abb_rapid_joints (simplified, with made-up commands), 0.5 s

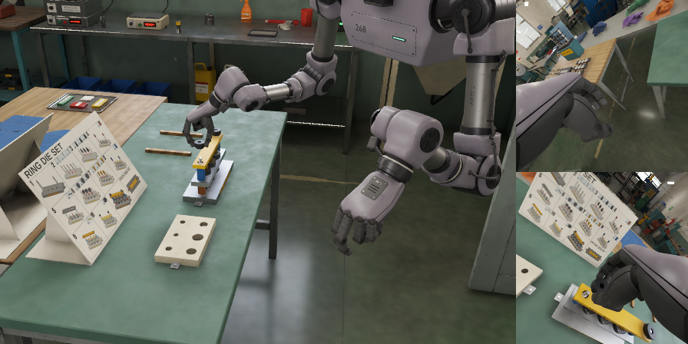R joints -20 20 117 -12 -74 56, 357 -420 203, 0 -1 -100, 71 -70 1, 25, tips 15 27 124, 22 66 125, 5 67 125, -12 43 56, -28 40 51. L joints -1 13 129 11 -91 8, 438 310 313, 0 0 -100, -100 0 0, 36, tips 15 -21 124, 23 -72 125, 5 -72 126, -11 -40 66, -27 -37 59. Torso joints 673. Base. Camera 1027 812 869, -51 -71 -48, -81 58 2
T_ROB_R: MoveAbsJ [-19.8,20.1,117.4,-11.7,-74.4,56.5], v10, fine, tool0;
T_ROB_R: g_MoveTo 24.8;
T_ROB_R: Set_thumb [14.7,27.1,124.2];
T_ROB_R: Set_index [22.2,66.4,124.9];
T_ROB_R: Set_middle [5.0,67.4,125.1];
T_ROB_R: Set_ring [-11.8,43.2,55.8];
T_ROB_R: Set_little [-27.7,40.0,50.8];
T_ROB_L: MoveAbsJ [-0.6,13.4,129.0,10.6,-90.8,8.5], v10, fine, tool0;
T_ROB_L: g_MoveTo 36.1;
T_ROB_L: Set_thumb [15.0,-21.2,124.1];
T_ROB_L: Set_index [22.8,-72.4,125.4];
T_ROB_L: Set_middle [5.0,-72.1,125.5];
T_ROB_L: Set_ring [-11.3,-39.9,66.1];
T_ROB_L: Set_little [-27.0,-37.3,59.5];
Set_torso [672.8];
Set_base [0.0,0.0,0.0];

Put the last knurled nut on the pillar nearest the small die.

T_ROB_R: MoveAbsJ [-19.7,19.1,114.9,-12.5,-71.8,56.6], v30, fine, tool0;
T_ROB_R: g_MoveTo 9.9;
T_ROB_R: Set_thumb [17.7,56.1,113.7];
T_ROB_R: Set_index [21.2,52.5,120.3];
T_ROB_R: Set_middle [5.0,51.6,118.3];
T_ROB_R: Set_ring [-11.7,43.3,55.8];
T_ROB_R: Set_little [-27.5,40.1,50.8];
T_ROB_L: MoveAbsJ [-0.6,13.4,129.0,10.5,-90.9,8.4], v10, fine, tool0;
T_ROB_L: g_MoveTo 36.2;
T_ROB_L: Set_thumb [15.1,-21.4,124.5];
T_ROB_L: Set_index [23.1,-71.7,125.5];
T_ROB_L: Set_middle [5.0,-71.9,125.6];
T_ROB_L: Set_ring [-11.3,-39.7,66.0];
T_ROB_L: Set_little [-27.1,-37.3,59.3];
